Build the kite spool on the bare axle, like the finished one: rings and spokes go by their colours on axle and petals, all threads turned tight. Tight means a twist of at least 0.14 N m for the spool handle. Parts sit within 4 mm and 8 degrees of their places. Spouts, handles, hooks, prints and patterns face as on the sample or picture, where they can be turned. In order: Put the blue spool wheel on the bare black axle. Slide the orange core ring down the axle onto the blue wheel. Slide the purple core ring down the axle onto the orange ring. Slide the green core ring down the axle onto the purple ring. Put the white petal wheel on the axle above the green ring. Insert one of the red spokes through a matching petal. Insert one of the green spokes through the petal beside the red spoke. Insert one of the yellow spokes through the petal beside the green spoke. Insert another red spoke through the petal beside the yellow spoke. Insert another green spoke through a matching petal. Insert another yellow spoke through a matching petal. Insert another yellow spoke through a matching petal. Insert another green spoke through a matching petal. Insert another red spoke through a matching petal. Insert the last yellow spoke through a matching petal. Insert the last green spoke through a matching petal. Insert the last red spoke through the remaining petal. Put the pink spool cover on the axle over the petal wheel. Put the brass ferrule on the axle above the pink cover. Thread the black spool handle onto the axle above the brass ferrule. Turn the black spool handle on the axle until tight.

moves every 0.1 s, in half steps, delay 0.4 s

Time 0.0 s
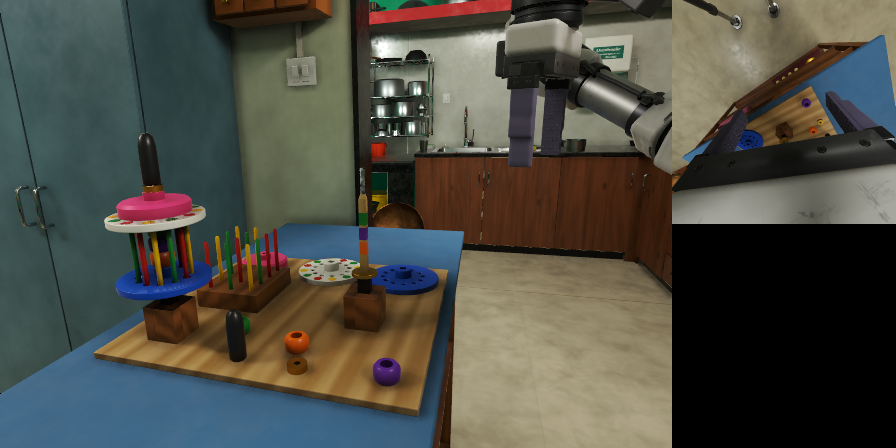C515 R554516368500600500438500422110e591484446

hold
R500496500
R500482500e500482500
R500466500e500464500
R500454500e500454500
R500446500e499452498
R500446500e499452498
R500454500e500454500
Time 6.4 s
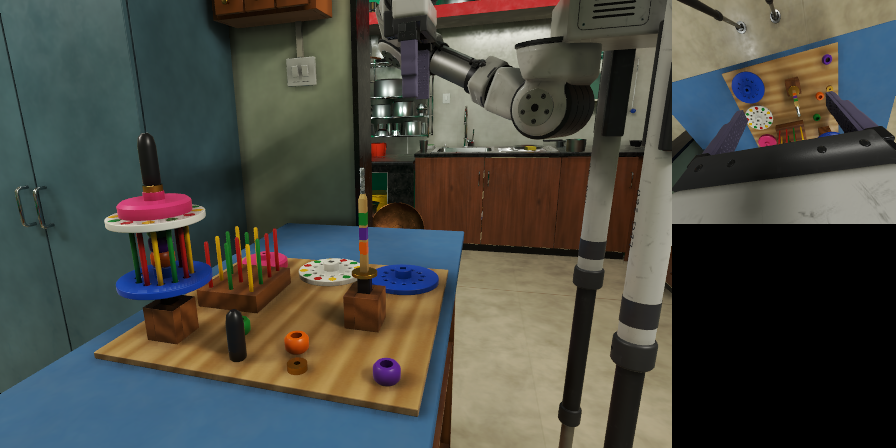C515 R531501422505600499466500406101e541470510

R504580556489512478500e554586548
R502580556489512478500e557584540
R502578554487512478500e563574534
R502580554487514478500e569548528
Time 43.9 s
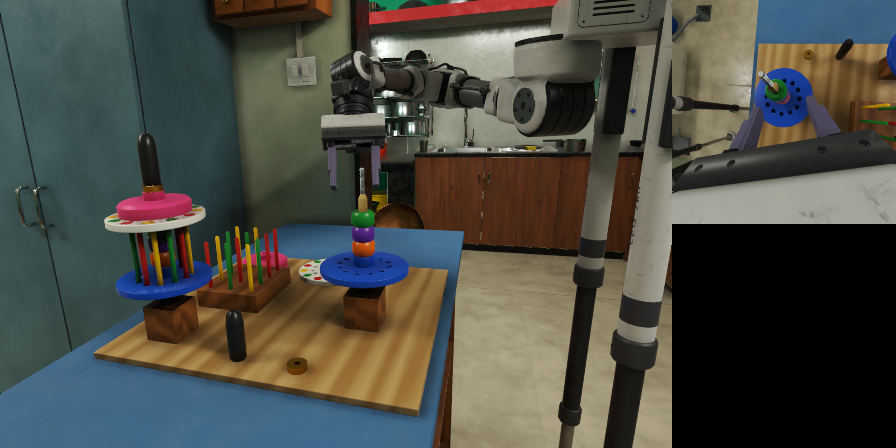C515 R506536436499587450400500503060e570489531

R481566583528494501500
R481566583526496501500
R479566581526496501500
R479566579528494501500
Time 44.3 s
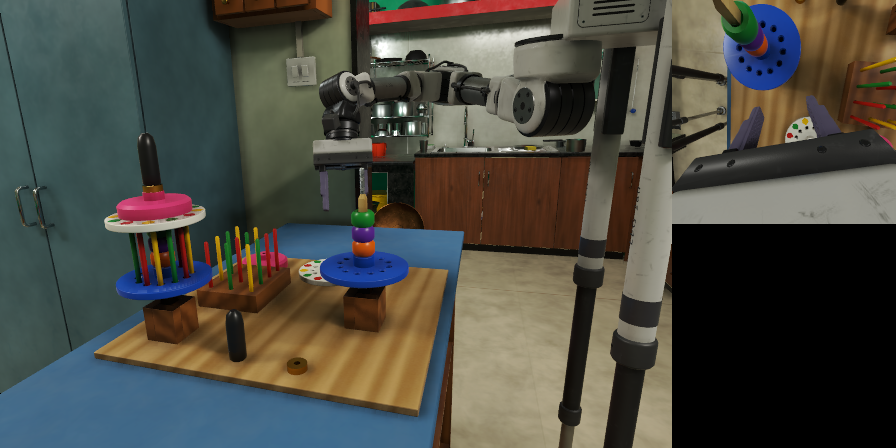C515 R502551454501595468400501499060e571487531

R482568571526494503500
R486570560520496503500
R491558538512498500500
R495540518506500500500
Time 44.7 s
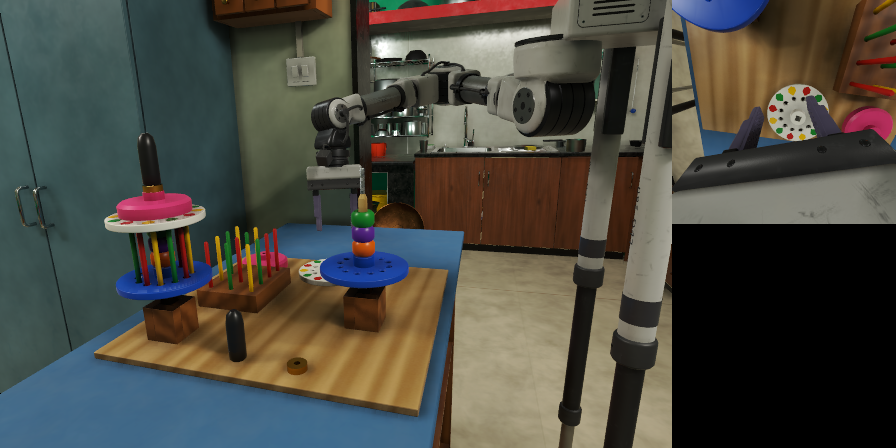C515 R498565472502599487400501495060e569487530

R498520506
hold
hold
hold
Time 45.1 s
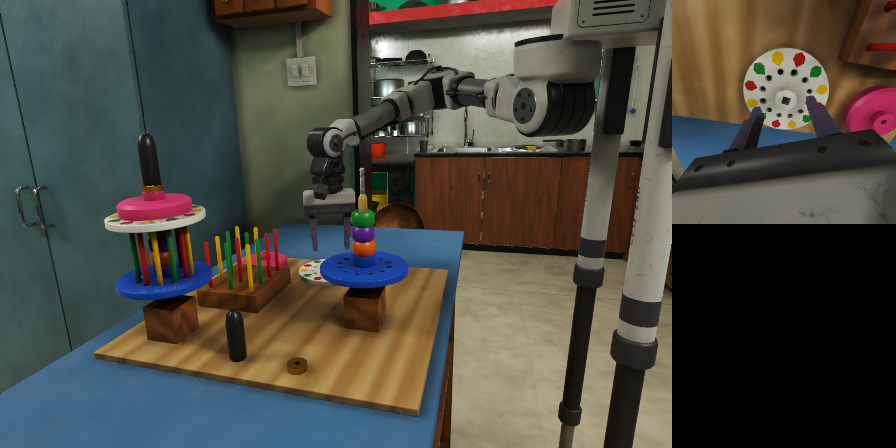C515 R495579483501600500400501492060e566491530

hold
R500516498
R500532498
R500536498
R500532500502500500460
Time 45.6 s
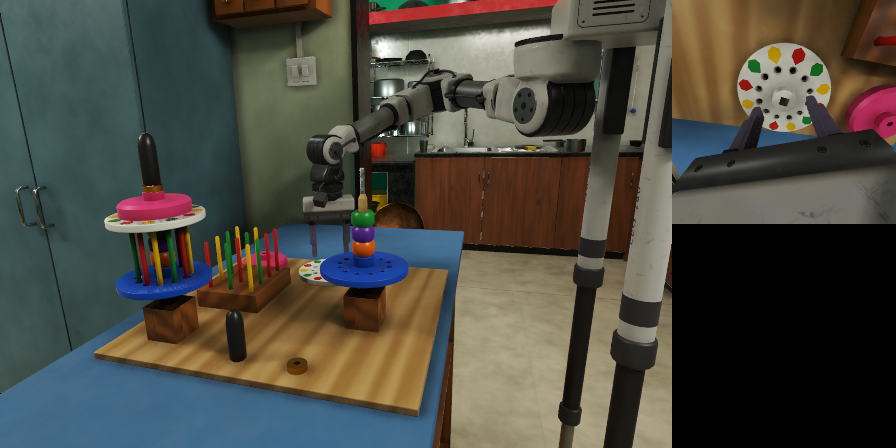C515 R495581483501600500400501493060e566491530

R500520500502500500460
R500508500500500500460
R500502500
R500500500500500500460
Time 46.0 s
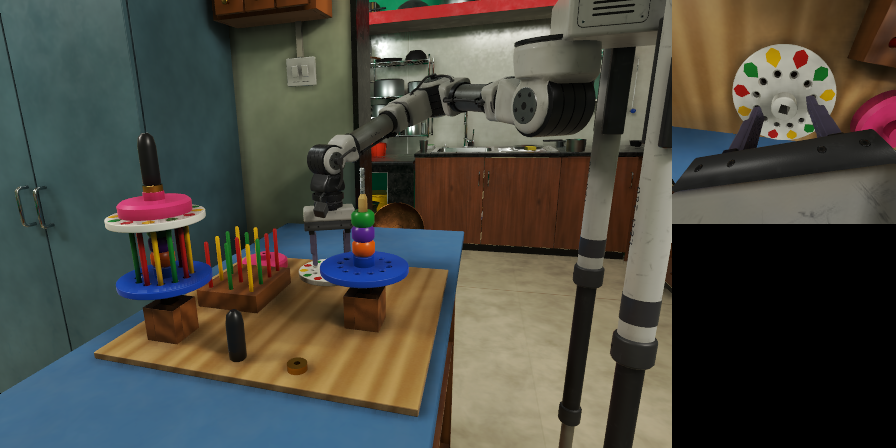C515 R495587483501600501400501493060e565495530

R500500500500500500465
hold
hold
hold
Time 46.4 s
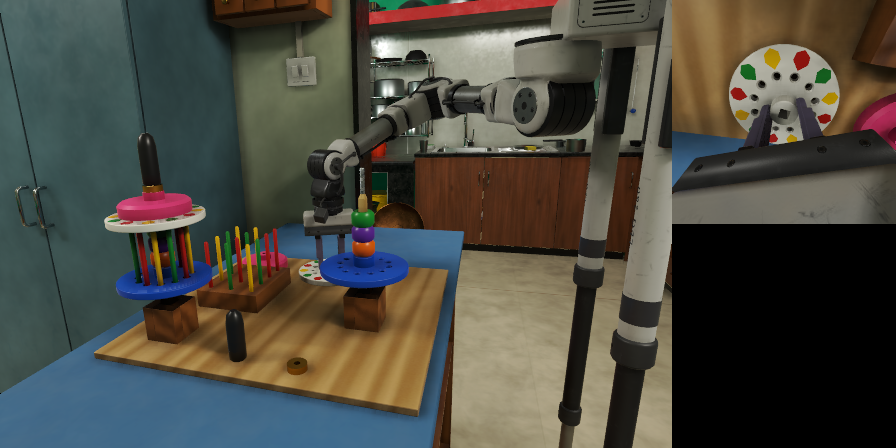C515 R495588483501600501400501493034e564495530

hold
R502480498
R502458492
R505432480
R507414468500498500500
R509406460
R512404454500496500500
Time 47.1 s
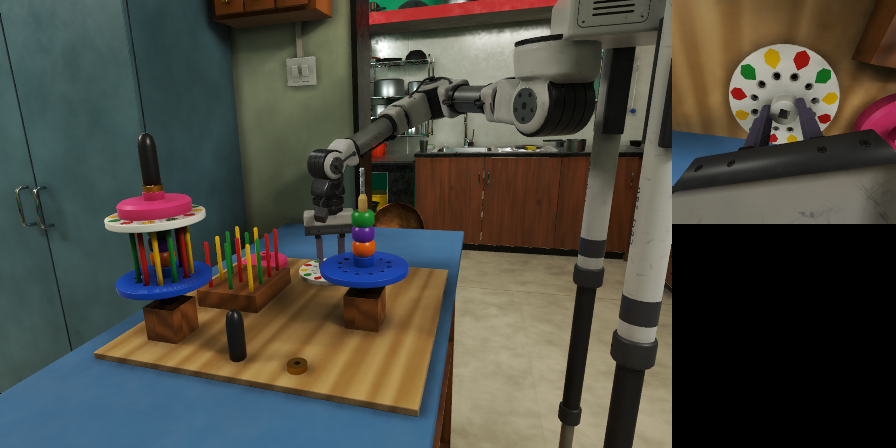C515 R495586482501600501400501493034e565493530

R514406450
R512406450500496498500
R512406450500496498500e495462484
R512406450498496500500e492488490
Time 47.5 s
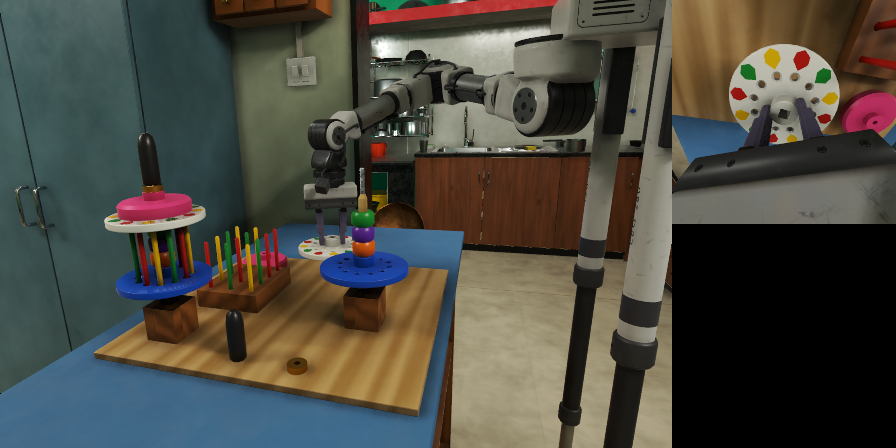C515 R497565474500600501400500491034e566482528

R512406452e490490492
R512406452500498500500e478492489
R512406452500496498500e472494487
R512410450500496498500e473478479
